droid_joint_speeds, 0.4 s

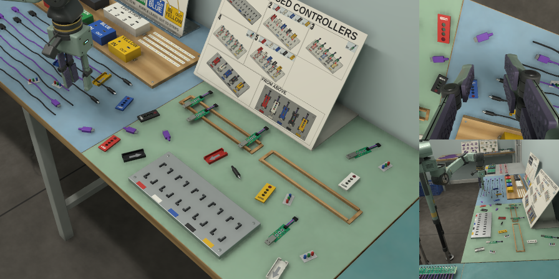R joints -44 102 71 128 68 97 97, 546 -138 141, 0 -1 -100, 8 100 -1, 36. Torso joints 605. Base. Camera -350 -854 1006, 66 28 -69, 39 -92 0

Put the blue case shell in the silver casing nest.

[-0.37, -0.24, 0.25, -0.35, 0.38, 0.04, 0.85, 0.70, 0.000, 0.000, 0.000, 0.000]
